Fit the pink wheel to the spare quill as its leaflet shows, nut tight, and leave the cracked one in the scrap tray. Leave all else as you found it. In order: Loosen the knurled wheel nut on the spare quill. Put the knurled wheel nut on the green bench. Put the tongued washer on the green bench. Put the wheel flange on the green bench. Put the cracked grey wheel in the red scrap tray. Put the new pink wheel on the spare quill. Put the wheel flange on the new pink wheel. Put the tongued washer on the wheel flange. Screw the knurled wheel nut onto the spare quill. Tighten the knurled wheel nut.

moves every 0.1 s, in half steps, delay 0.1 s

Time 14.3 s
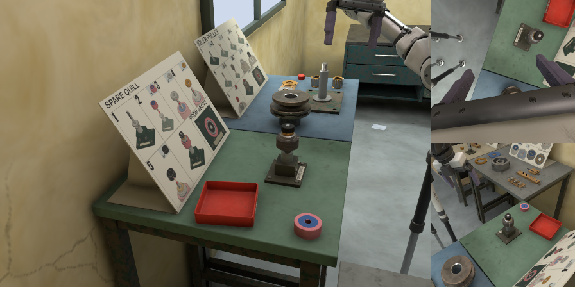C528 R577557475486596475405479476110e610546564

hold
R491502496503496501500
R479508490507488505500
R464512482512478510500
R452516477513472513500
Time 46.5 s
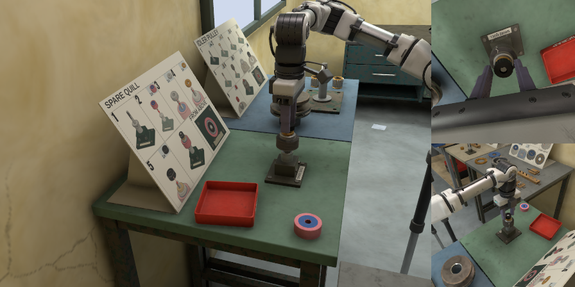C528 R538600457500600500439500420039e579550537

R500500500501616502500
R500500500501616502500
R500500500498608501500
R500500500498568501500
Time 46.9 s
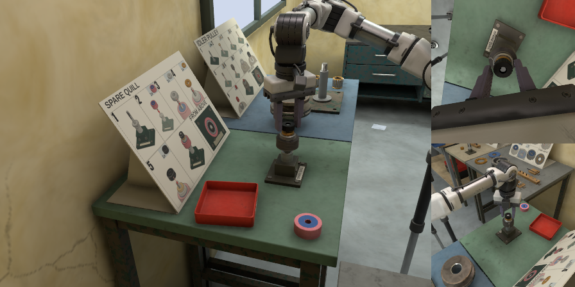C528 R538600457500600501400500490039e580547536

R500500500500526500500
hold
R500500500500500500461
hold
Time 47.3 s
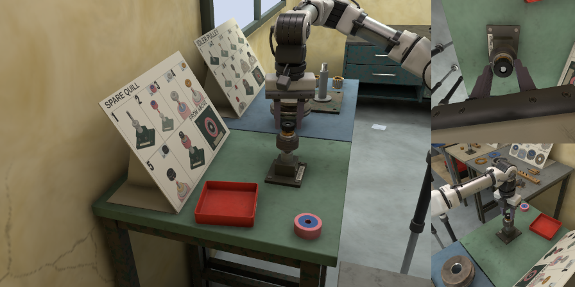C528 R538600457500600500401500511039e580546536

hold
hold
R500500500500492500500
R500500500500454500500
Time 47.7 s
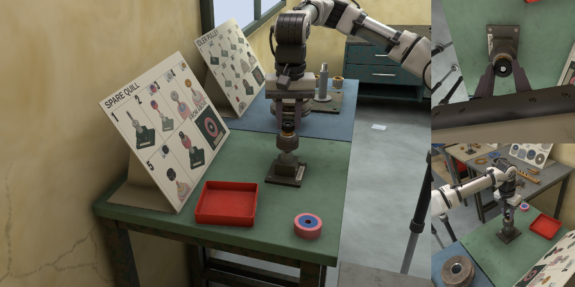C528 R538600457500600500401500511031e580546536

R500500500500412500500e488528504
R500500500500390500500
R500500500500388500500e487534502
R502500499500386500500
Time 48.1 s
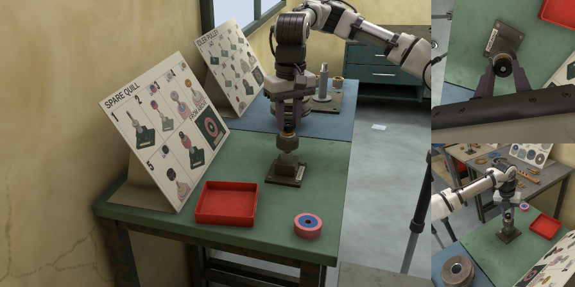C528 R538600457500600500413500451030e578553537

R502498499500386500500e488532499
R502498499500386500500
R502498499500386500500e489526496
R502498499502386499500e492518497
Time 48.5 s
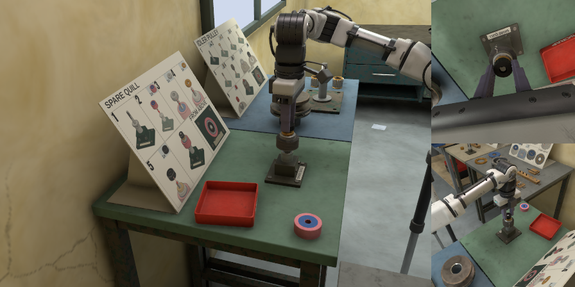C528 R538600457499600500476499403030e575560537

R502498499502386499500e499496498
R502498499502386499500e499498498
R503498501502386499500e502494499
R503498501502384499500e502492499
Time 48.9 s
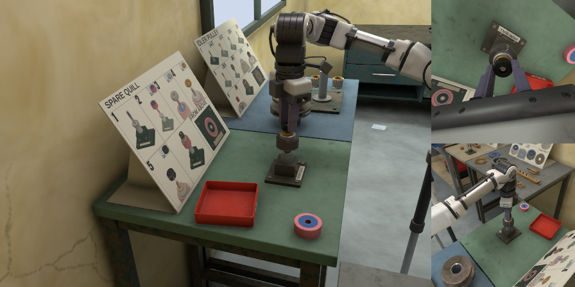C528 R538600457500600500554500416030e575560537

R501498502502384499500
R501496502502386499500e499498498
R501496502500386500500e504488498
R500496500500386500500
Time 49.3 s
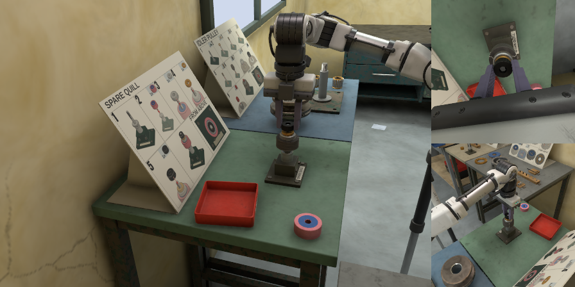C528 R538600457500600500599500483030e575559537

R501496502500386500500e502494499
R500496500500386500500e502490499
R500496500500386500500
R500496500500386500500e502494499
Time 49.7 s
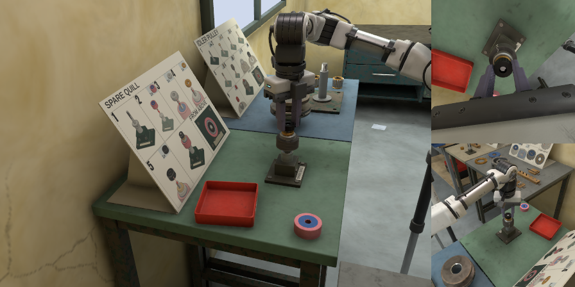C528 R538600457500600500579500561030e575561537

R500496500500386500500e504486500
R498496501501386502500e502494499
R498494501500394500500e502492499
R500498500500432500500
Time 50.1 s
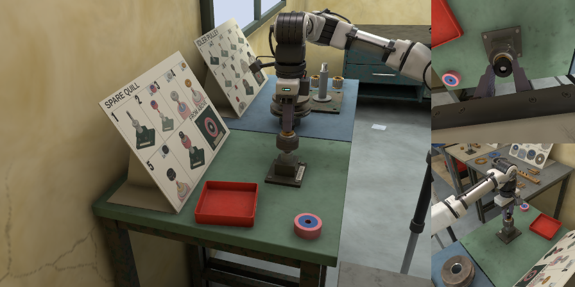C528 R538600457500600500510500600030e575559537

hold
R500502500500496500500
hold
R500496500
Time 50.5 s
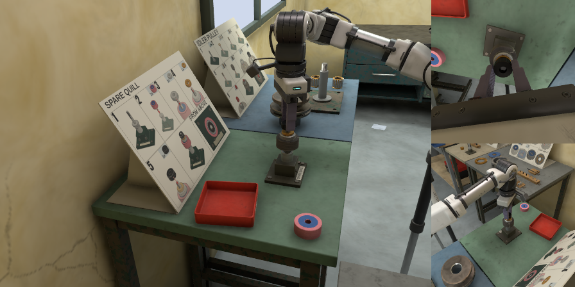C528 R538599457500600500489500599030e575559537

R501478497e503484496
R502462495500502500500e505472493
R502464490500514500500e502478490
R504478487500526500500e501482488
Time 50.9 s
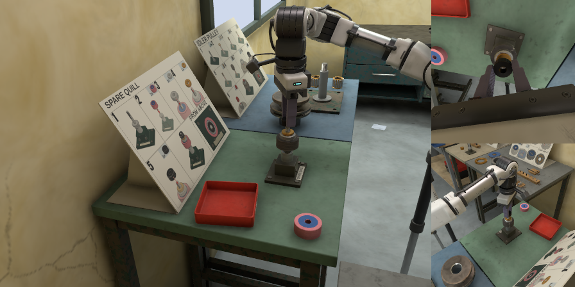C528 R538594456500600500491500600030e576555535

R505490484500534500500e501482488
R505496484500538500500e501482488
R506498481500540500500
R506500481500540500500
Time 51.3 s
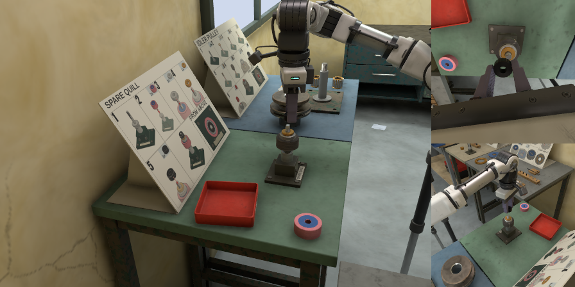C528 R539592453500600500516500599030e576551533

R505502479500538500500
R505502479500538500500e500484487
R507502478500540500500e503480487
R508500480500540500500
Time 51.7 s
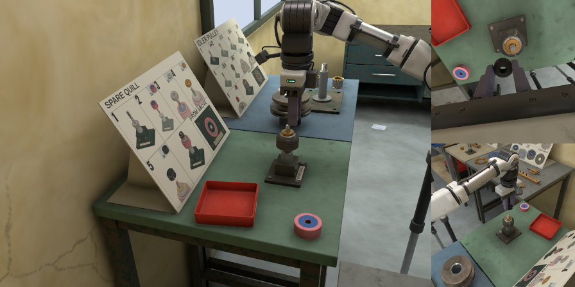C528 R540593449501600500540500592030e575549530

R508502480500538500500
R506502481500538500500e492502488
R506502481498540501500e487514488
R506504481500540500500e489510488
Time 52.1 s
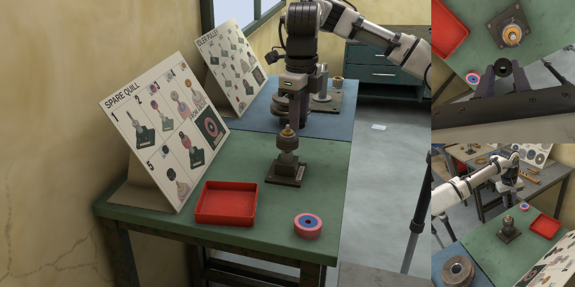C528 R542593445501600500567500574030e574548527

R505506484500538500500e495498487
R505504484500538500500e500488487
R507504483500540500500e496496488
R504504482500540500500e487516487
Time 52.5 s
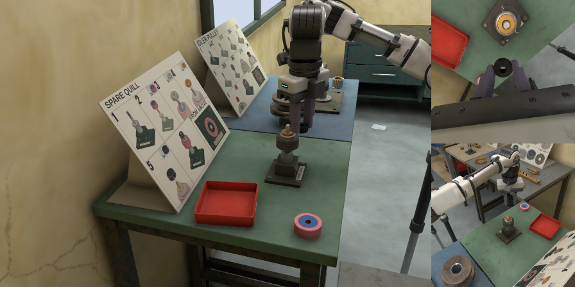C528 R543594442500600500583500555030e574548525

R505506484500538500500e487516488
R505508484500538500500
R506506486500540500500
R504506487500540500500
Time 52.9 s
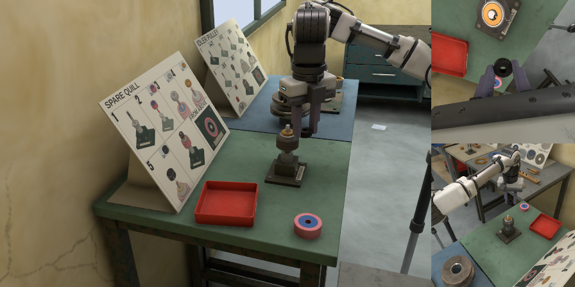C528 R544596438500600500597500526030e572549522

R503508487500540500500
R504508487500538500500e491514491
R504508487500538500500e489518492
R504510487500538500500
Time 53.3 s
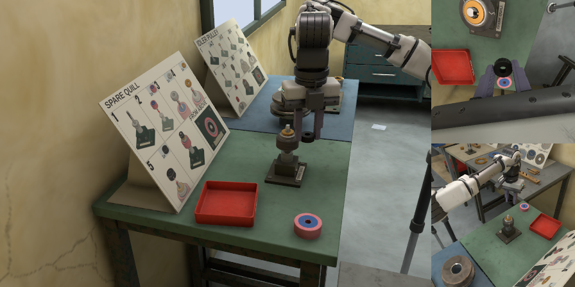C528 R545597435500600500600500498030e570550520

R504510489500540500500
R504512487500538500500
R507528478500530500500
R510550470500522500500e490510480
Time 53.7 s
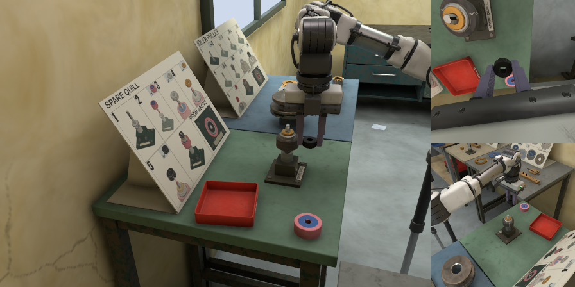C528 R546600432500600500595500470030e569550518

R509578473500512500500e486524482
R507598478e483540488
R504606487e483546493
R502602495e486546498
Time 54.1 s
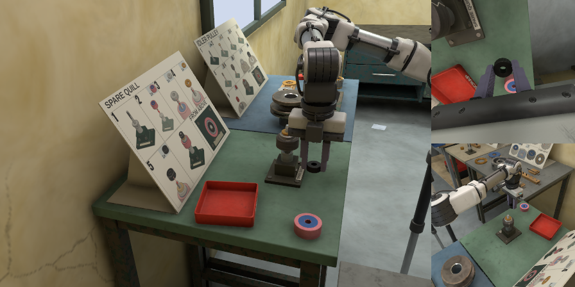C528 R548617427501600500593500463030e566557514

R500578500e490538503
R501550502e495524503
R500528500
R500518500
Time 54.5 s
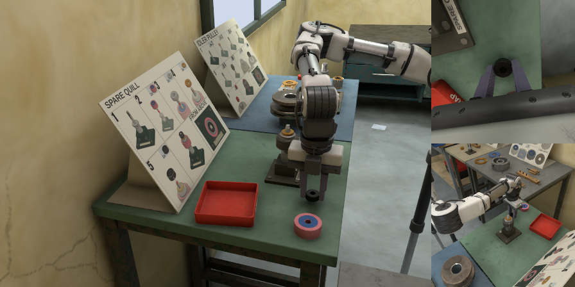C528 R548632427500600500593500463030e565563514

R500510500
hold
hold
R500500500
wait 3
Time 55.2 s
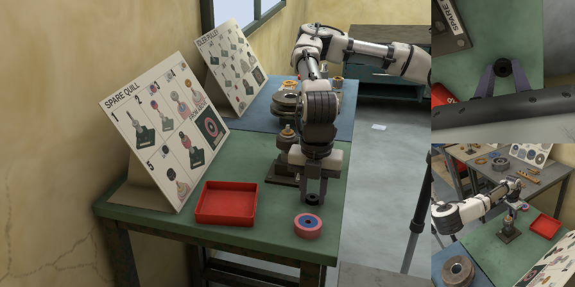C528 R548633426500600500593500463030e564564514

R500500500500500500514
hold
hold
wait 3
R500494500
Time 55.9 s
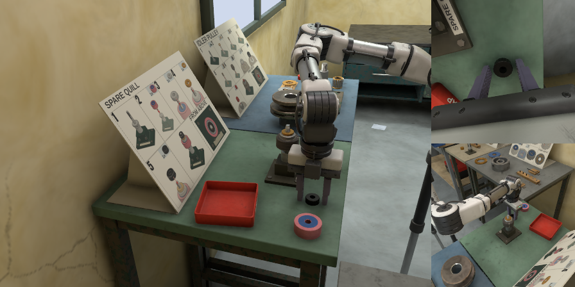C528 R548633426500600500593500463044e564564514

R500474500499500503500
R498448501496500506500
R497422499492500511500e516458519
R496404497488500517500e523446524
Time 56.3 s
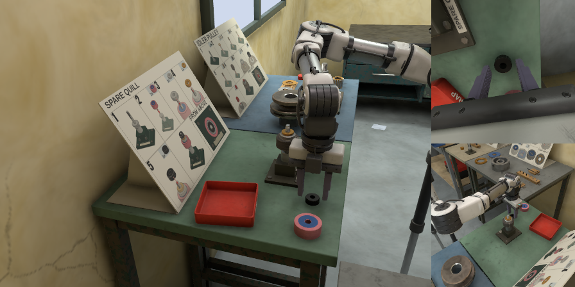C528 R548626426497600498593502463044e566559516

R495396498486500521500e522462529
R491396505487500522500e518484536
R484400522485500523500e523490549
R479412542488500520500e532484558
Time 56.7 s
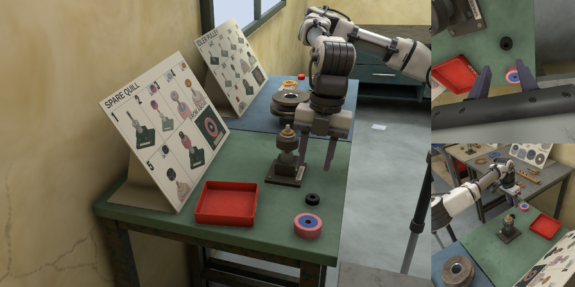C528 R546604427482598489592512463044e571553524

R476432568498500505500e533482555
R475458589511500490497e528490546
R472482599515502486500e524500544
R475502596514502484500e520510539
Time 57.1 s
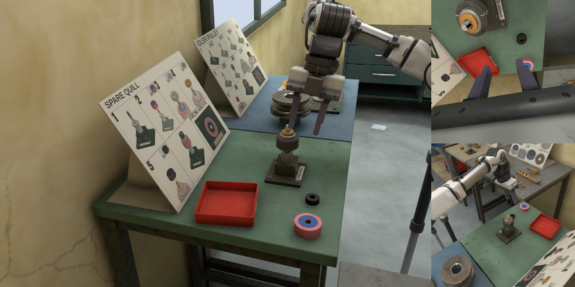C528 R541592442481598489592514463044e577551535

R481522577512500480500e511514526
R489540553513500478500
R497548526510500479500
R502546508505500484500
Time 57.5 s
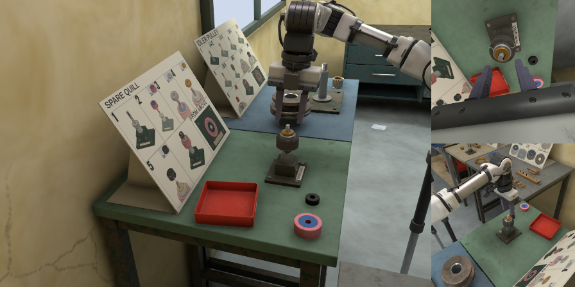C528 R538597457495600498593504463041e577555538

R503534501503500492500
R500520500
R500510500
hold
